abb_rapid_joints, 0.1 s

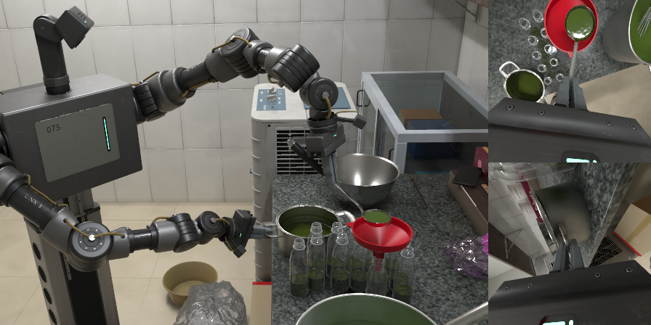R joints 52 -19 -86 62 -13 -15 -34, 454 375 911, 22 90 -39, -14 -36 -92, 6. L joints 122 21 -132 53 -74 34 -46, 693 362 1179, 21 3 -98, 24 -97 2, 5. Torso joints 772. Camera 1372 -499 1728, -69 59 -42, 67 75 -3
T_ROB_R: MoveAbsJ [51.7,-18.7,-86.4,61.8,-12.6,-15.2,-33.7], vmax, fine, tool0;
T_ROB_R: g_MoveTo 5.6;
T_ROB_L: MoveAbsJ [121.8,21.0,-131.7,52.9,-74.1,33.6,-46.3], vmax, fine, tool0;
T_ROB_L: g_MoveTo 4.9;
Set_torso [772.1];

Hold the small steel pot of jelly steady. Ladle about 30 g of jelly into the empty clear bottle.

T_ROB_R: MoveAbsJ [51.3,-18.3,-86.3,62.1,-11.9,-14.8,-33.7], vmax, fine, tool0;
T_ROB_R: g_MoveTo 0.1;
T_ROB_L: MoveAbsJ [121.8,26.0,-128.2,55.0,-71.8,34.1,-45.7], vmax, fine, tool0;
T_ROB_L: g_MoveTo 0.0;
